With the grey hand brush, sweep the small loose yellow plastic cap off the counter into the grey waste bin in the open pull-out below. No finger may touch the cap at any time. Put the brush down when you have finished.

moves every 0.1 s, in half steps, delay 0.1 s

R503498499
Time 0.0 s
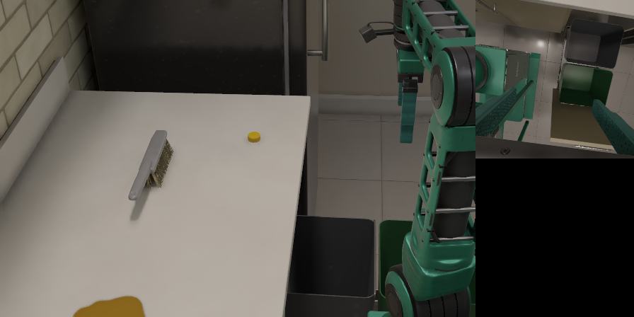C536 R571725585500600500514500599128e576644483

R496500500500502500500
R486502501500506500496
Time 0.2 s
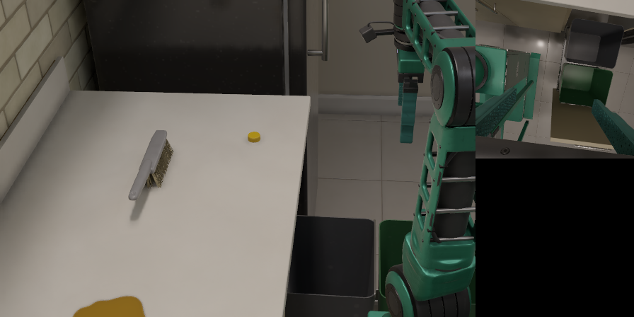C536 R571725585500600500514500599128e577644483

R464506502500512500500
R440508504500520500491
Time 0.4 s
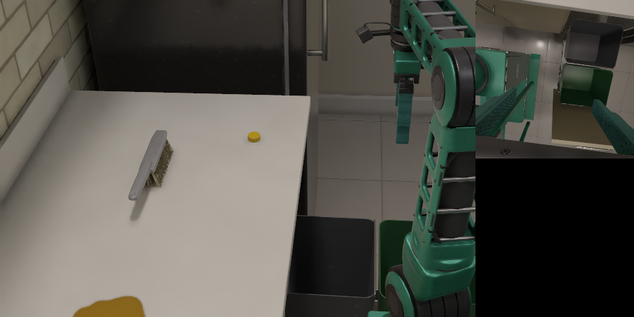C536 R568726585500600500517500598128e577644483

R419512503500526500500
R402514504499532502487
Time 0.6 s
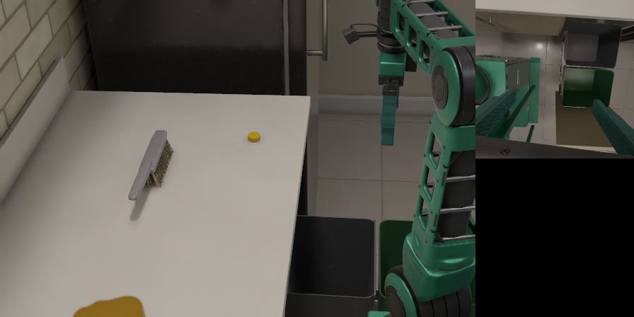C536 R561727585501600500525499597121e577644484

R393516504499534502500
R391516503502534501495
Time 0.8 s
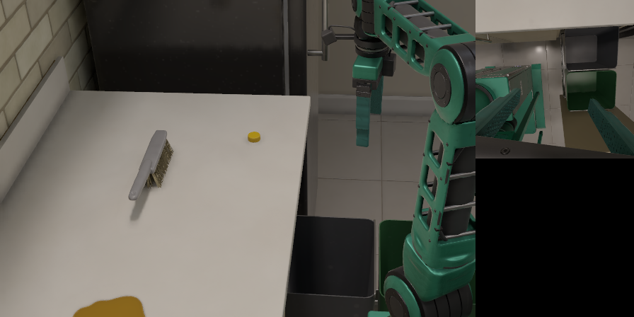C536 R550729586501600500537500593115e578644487

R391516503502534501500
R395516505501534503496
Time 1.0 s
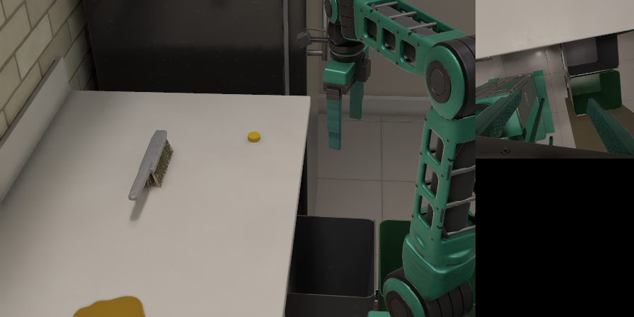C536 R538730586501600500548499588110e577644490

R395516505499534502500
R391516503499536502495
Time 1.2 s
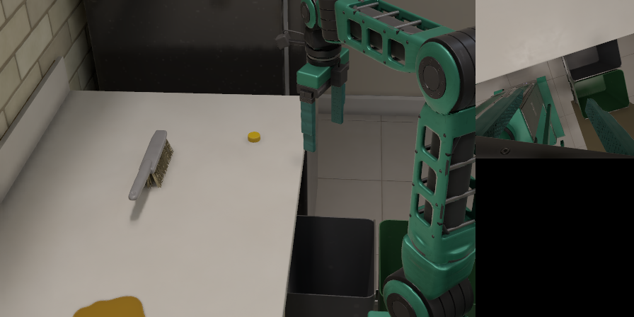C536 R527732587501600500559499581106e575644494

R393514504501536503500
R393516504501534503496
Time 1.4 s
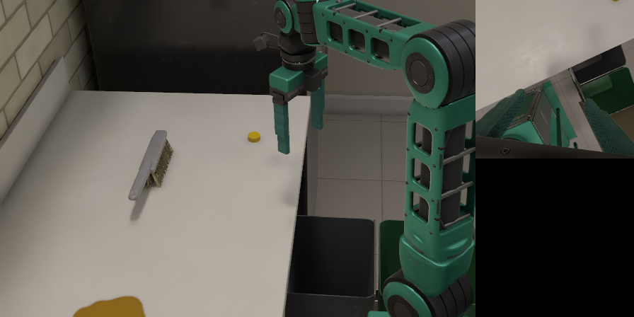C536 R515734587501600500569499572101e571644499

R395516505501534503500
R392516506501536503495
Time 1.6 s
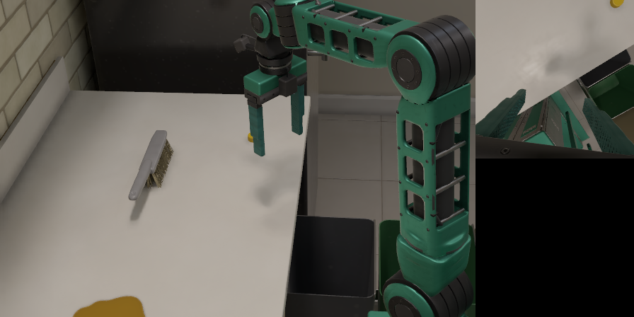C536 R503736587501600500578499563097e566644504

R395514505501534503500
R395516505499534502496
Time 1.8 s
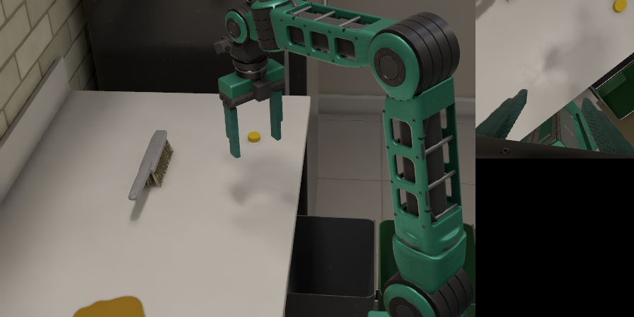C536 R492738588501600500585499552092e560645508

R393516504499536502500
R391516503501536503495
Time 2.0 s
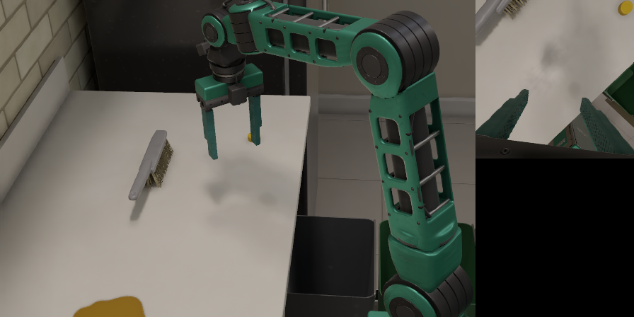C536 R480739588501600500591499541088e554646513

R393516504501534503500
R393516504502534501496
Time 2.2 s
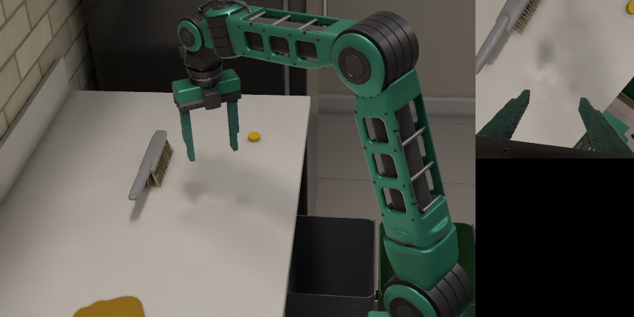C536 R469741588500600500596500529083e547648519

R393516504502534501500
R392516501501534503496
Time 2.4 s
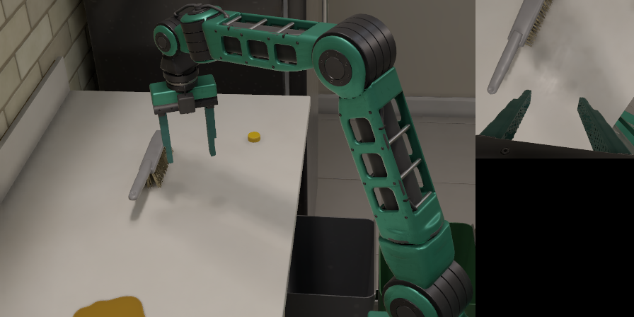C536 R457743589501600500599499516079e540651523

R404516506501532503500
R413512502501528503500
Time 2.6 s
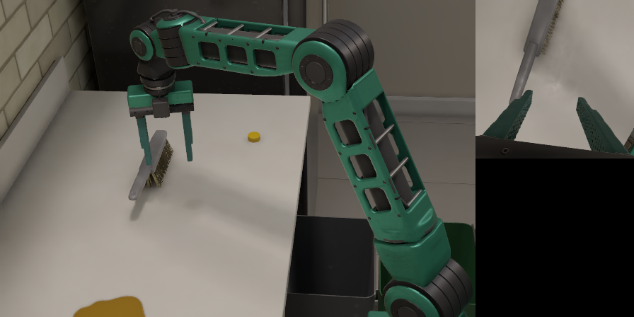C536 R445745589500600500600500504075e532655528

R436508502499522502500
R455506501500514500500
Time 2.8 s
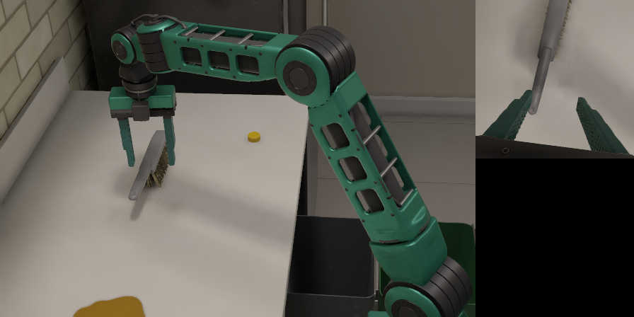C536 R437746589500600500600500494075e525659531

R482502503502506501500
hold
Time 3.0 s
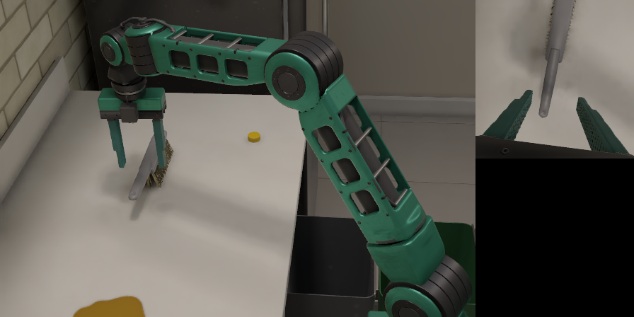C536 R433747589501600500599499490075e521662533

hold
hold
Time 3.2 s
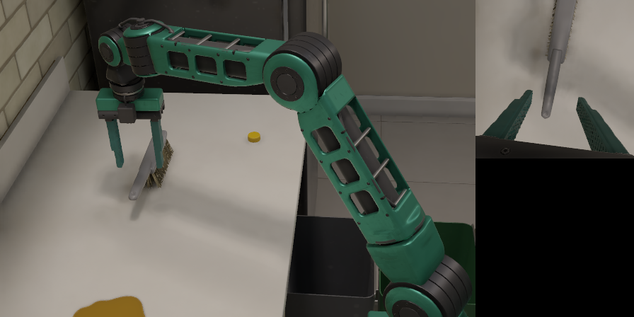C536 R432747590500600500599500489075e520662533

R503498499
hold
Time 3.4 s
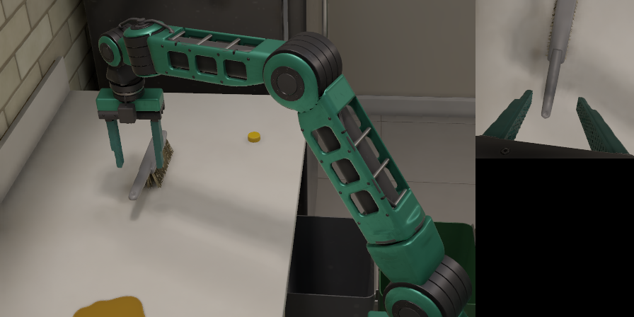C536 R432747590500600500599500490075e520662533

hold
R505496499
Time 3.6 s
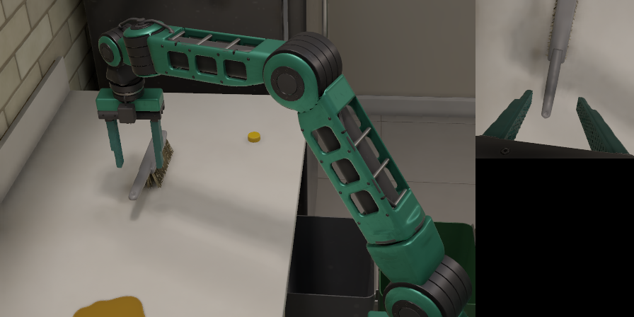C536 R432747589500600500599500490075e520662533

hold
hold
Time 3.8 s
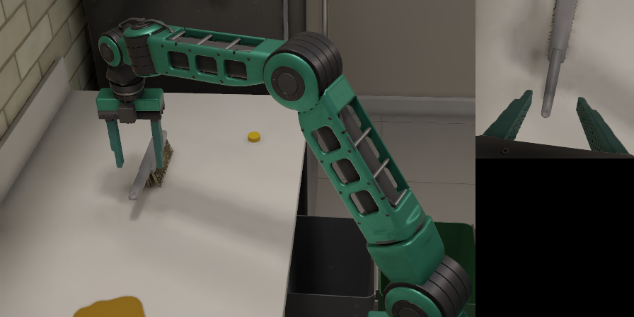C536 R432747589500600500599500490075e520662533

hold
R502500501
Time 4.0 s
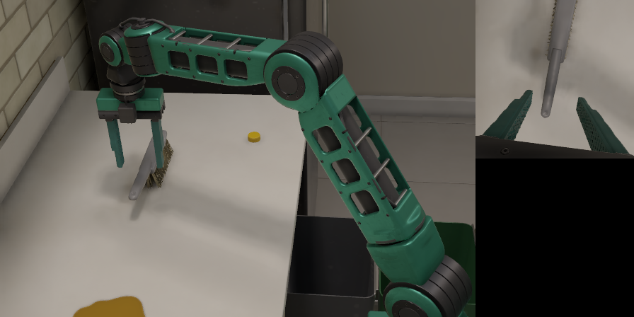C536 R433747589500600500599500490075e521662533

R499506509500502500500
R495516516500504500500
